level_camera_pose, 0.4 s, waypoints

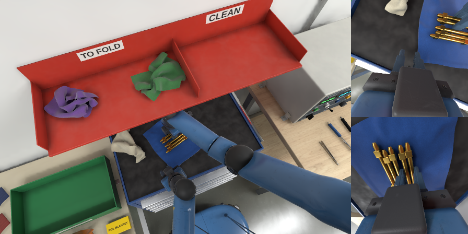R -35 968 386, 0 100 0, -61 1 80, 24. L -62 948 197, -35 82 45, 79 0 61, 26. Base. Camera 991, -2 90 44, 100 2 0
R491742346500600500439501580024 L485737299465582545579500561026 B500500500

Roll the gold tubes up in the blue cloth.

R493743345500600500439500580000
